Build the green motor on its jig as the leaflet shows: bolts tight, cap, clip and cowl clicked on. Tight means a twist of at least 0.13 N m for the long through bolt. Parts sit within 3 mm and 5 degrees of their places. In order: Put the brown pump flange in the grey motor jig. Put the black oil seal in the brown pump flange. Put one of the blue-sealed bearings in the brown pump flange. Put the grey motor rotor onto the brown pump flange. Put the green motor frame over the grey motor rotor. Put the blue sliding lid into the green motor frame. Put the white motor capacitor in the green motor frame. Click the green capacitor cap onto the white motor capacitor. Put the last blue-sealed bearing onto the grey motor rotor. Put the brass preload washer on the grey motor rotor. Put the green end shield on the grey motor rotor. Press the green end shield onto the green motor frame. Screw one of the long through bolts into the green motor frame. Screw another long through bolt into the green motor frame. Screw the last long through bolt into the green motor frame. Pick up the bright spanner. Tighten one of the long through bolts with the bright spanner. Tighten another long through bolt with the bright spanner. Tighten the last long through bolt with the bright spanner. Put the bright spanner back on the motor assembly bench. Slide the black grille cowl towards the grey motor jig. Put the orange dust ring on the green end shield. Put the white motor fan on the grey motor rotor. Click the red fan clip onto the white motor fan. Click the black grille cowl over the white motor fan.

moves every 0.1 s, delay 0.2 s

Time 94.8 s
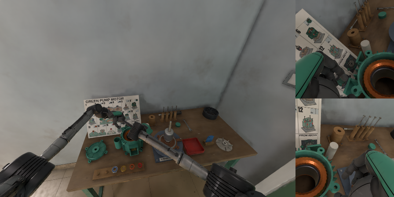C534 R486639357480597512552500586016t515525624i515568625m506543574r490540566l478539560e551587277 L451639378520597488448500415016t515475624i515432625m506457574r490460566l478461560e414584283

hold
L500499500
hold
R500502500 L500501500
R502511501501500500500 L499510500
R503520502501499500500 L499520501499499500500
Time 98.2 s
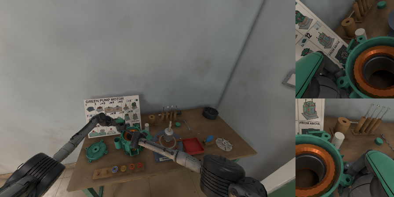C533 R486655359481597513552499585000t514541623i517551624m506544570r490540562l479540556e547582282 L453655377520597488449500414000t512460623i517447624m506456571r490460563l479461557e420587284

Rm500500497l500500498 Lm500500497r500500497l501499498
Rm500500497r500501497l500501498
Rt504519492i504481491m500501498r500501499 Lt509479491i504519491m500500497r500499498l500499498
Rt506532483i507469481r500502499 Lt511466482i507531481
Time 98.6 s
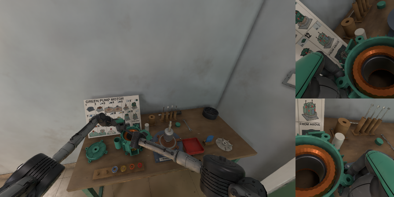C533 R486655359480597514552498585000t513541623i517551624m506544565r490541558l479541553e547582282 L453655377520597488449500414000t511460623i517447624m506456566r490460559l479460554e420587284

R494499502t507537478i508465476m500501499l500501499 Lt511462477i508535476m500499498r499499498
Rt508536478i508465476m500500499r499501499 Li508534478m500499498l500499499
Rr499501499 Lt512463478r500499498
Rm500500499l500500499 Ll500499499
Rr500501499 Lr500499499
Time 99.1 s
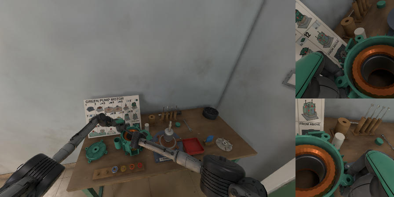C534 R486656359480597514552499585000t511543622i517550624m506545564r490542557l478542552e547582281 L453656377520597488449499414000t511457622i517450623m507455564r490459557l479459552e420587283

hold
Rm500500499
hold
hold
Lt514464478i508533479
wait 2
R494492502 L505491500
R494485502e502491507 L505484500
R494476502t510534480e506486511 L505476500t510464478i508534477
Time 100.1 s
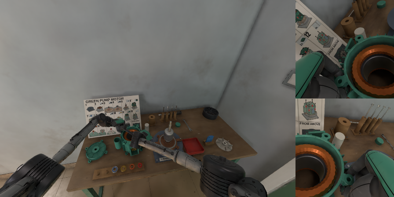C534 R486656359480597513552499585000t511544621i517550624m506545563r490543556l478542551e547582281 L453655376520597488450499414000t511457622i517449623m507455563r490458556l478458551e420587283

R494468501e508485511 L506467500
R494465498 L506463498
R495469497 L506467497
R495477498 L506476498
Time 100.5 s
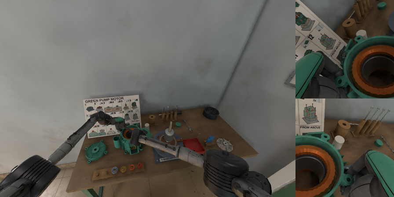C534 R486651358480597512552500585000t510544621i517551624m506545563r490543556l478542551e550579282 L453651375520597487450498414000t510457622i517449623m507455563r490458556l478458551e418587280

hold
hold
hold
hold
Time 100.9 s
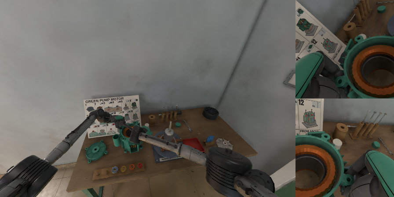C534 R486647358480597512552500586000t510544621i517551624m506545563r490543556l478542551e552578283 L453647375520597487450498414000t510457622i517449623m507455563r490458556l478458551e416586280

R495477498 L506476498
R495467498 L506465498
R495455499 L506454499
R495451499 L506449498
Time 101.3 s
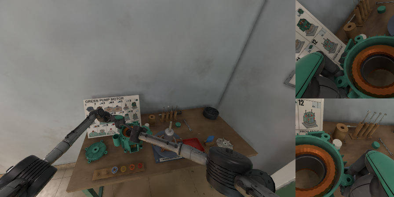C534 R486645358480597512552500586000t510544621i517551624m506545563r490543556l478542551e552578283 L453645375520597486450498414000t510457622i517449623m507455563r490458556l478458551e416586280

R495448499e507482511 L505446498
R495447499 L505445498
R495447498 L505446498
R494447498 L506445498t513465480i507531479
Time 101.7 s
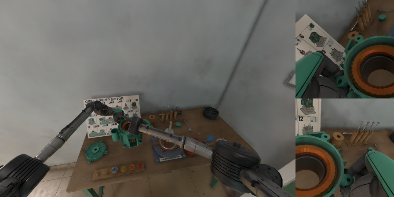C534 R486631358480597512552500585000t509544621i517550624m506545563r490543556l478542551e556574286 L453631375520597487450498414000t508456621i517450623m507455563r490458556l478458551e412584280

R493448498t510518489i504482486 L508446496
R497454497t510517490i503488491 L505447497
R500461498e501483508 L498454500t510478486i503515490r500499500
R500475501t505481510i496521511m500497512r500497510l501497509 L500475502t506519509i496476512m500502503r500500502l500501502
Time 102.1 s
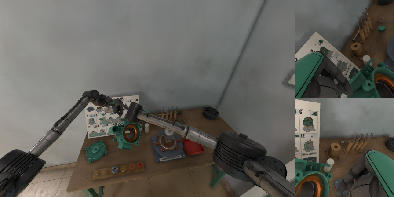C533 R484610360479597513551499586000t510559614i521531614m506546562r490543556l478542551e557567292 L454610377521597488449500414000t509442615i521468613m506454562r490458556l478458551e408579284

Ri496519511 Lt506516510i496481512m500503512r500502510l501503508
Rt505484508 L500500501t506514508i497485509l501503508
Rt506491505 Li498490505
Rt507492504 L500498498t508499500i500500499m500500502r500500501l500500501
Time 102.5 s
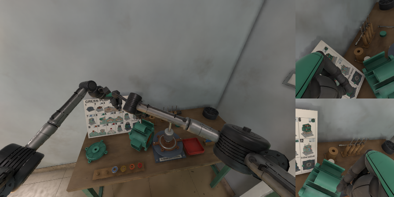C534 R485604360480597513551500586000t509551620i519539621m506543572r490540565l479539559e558564292 L454604377520597488449500414000t509448620i519459621m506456569r490459562l479460556e408577285

Rt507490503i498509503 Lt509482491i503516490m500500498r500500497l500500498
Rt507490503i498509503 Lt512469480i506527479m500500497l501500497
Rt507494502i499505502 Lt512470480m500500497r500500497
Rt512531480i507471478m500500497r500500497l501500497 Li505521484m500500497r500500497l501499497
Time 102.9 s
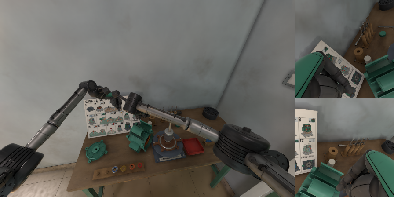C534 R484604360480597513551500586000t508549620i519540621m506543574r490540566l479539560e558564293 L454603377521597488449500414000t509446619i520465618m506455571r490460563l479461557e408577285

Lt511475484i504517487m500500497r500500497
R504499498t511527483i506476481 L503500497501500500500i504517486m500500497r500500497l500500498
R516498491t509509495i501497496m500499500r501500500l501500500 L512503489506500501500m500500497r500499497l500500498
R531497484t505480506i495530511m500498502r500500502l500500501 L522507480511499502500m500500497l500500498
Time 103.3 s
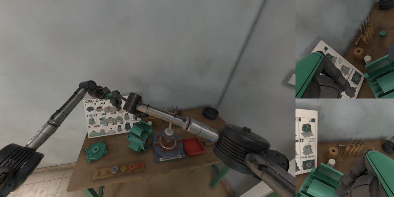C534 R485604359480597513551500586000t509557616i522526613m506545572r490540563l479539557e558564292 L455603376521597488449500414000t508442617i520468616m506453569r490460560l479460554e407577285

R544496478t502464508i493546513l500500502 L531509472516499502500t511477485i504516487r500499498l500499498
R551496474t502464508i494541511m500499501r500500502e553503484 L534510469517499501500t511478486r500499498
R554496473500499499500t504471506i496533507m500500501e555500480 L532509470516499501500m500501498l500499499
R553496473499497499500t505488501i499513501r500500501e554498476 L528508475514500501500r499499499l500499499
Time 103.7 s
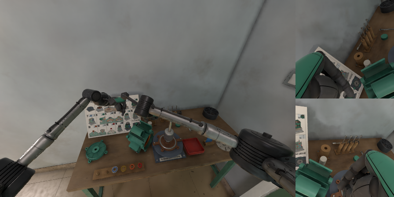C534 R500602352479597513551499586009t510529623i516563624m506544574r490540565l479539559e575566288 L465607368518598507450515415000t509440615i520469615m506451569r490458557l479460552e403584274

R553498474498495498500e553496472 L522507481511500501500t510481488i503512490r499499499l500499499
R553500475498492496500e553492467 L516505486508500501500m500501499
R553500476498488494500e552487463 L509502492t509483490i502507494
R553500475498485493500e550483458 L503501497502500500500
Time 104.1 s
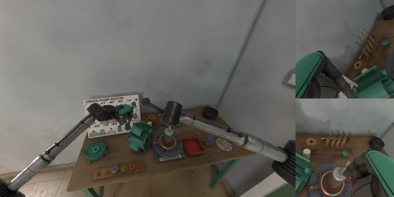C534 R519601343481597512547499588027t515518624i515576625m506544574r490540566l479539559e591566281 L474609361516596522450527418000t511437614i522475611m506450569r490457556l478458551e403588267

R552501475497483493500e547480453 L500501500t508484490m500502499
R552501476497483493500e542477449 Lt508483489
R551501477497483493500e536475447
R549502477497483493500e529473448
